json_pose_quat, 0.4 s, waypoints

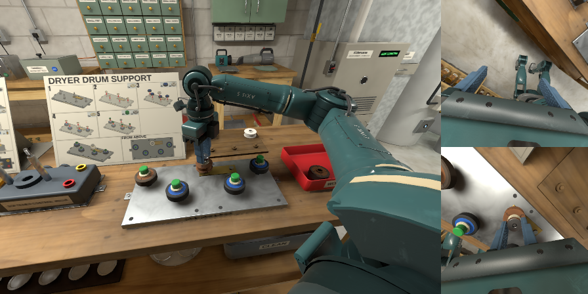R 457 -257 82, 0 0 -100, 46 -89 0, 28. L 309 271 302, 0 1 -100, 0 -100 -1, 110. Base. Head -37 34. Camera 100 -53 391, 66 -49 -56, -60 -80 0
{"right": {"position": [0.457, -0.257, 0.082], "rotation": [0.002, 0.972, 0.237, -0.001], "gripper": 0.028}, "left": {"position": [0.309, 0.271, 0.302], "rotation": [0.003, -1.000, 0.000, 0.002], "gripper": 0.110}, "base": [0.000, 0.000, 0.000], "head": [-0.640, 0.600]}

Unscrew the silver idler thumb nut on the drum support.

{"right": {"position": [0.458, -0.257, 0.082], "gripper": 0.039}, "head": [-0.638, 0.600]}
